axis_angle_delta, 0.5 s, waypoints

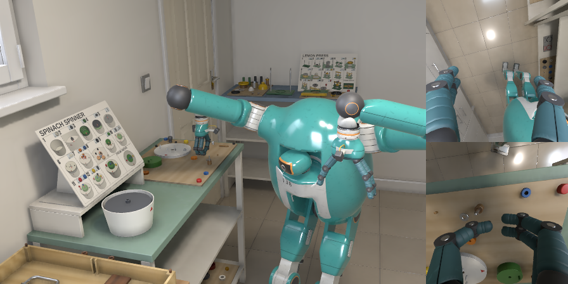R 56 -512 77, 0 0 -100, 97 23 0, 13, tips 0 -15 129, 12 15 130, -12 14 130. L 390 260 234, 0 0 -100, 0 -100 0, 126, tips 0 75 145, 12 -74 147, -12 -74 147. Base. Camera 1492 643 775, -75 -57 -33, -59 80 -5

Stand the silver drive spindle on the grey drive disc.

right position: -3.8 -0.6 -1.1; rotation: 0.13 0.99 0.00 0.6; gripper: 1.3; thumb: 0.0 0.0 0.0; index: 0.0 0.0 0.0; middle: 0.0 0.0 0.0
left position: 0.0 0.0 0.0; rotation: 1.00 0.03 0.05 0.1
base: 0.0 0.0 0.0
